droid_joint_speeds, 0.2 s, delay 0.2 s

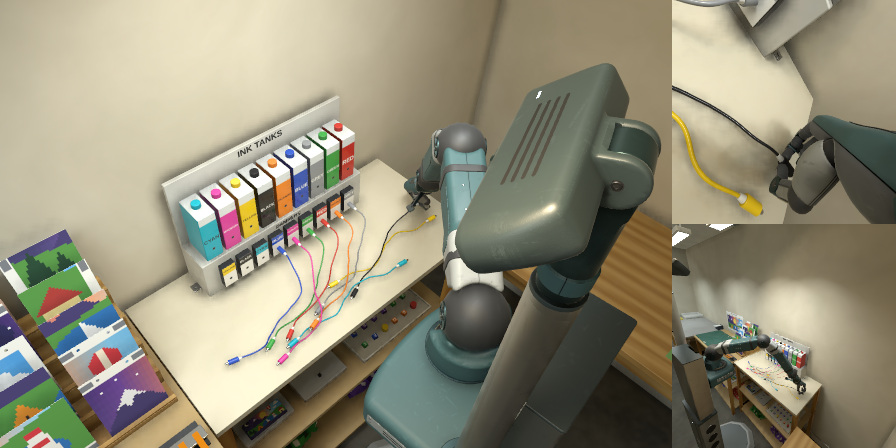R joints 49 68 79 -2 -38, 487 -499 21, -23 -30 -92, 94 -32 -13, 1, tips 17 35 106, 19 57 107, 7 45 62. Torso joints 788. Base. Camera -111 531 1197, 46 -50 -74, -73 -68 1

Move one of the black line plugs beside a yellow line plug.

[0.00, 0.06, -0.05, 0.00, 0.00, 1.00, 0.000, 0.000, 0.000, 0.000, 0.000, 0.000, 0.000, 0.000, 0.000, 0.000, 0.000, 0.000, 0.00]
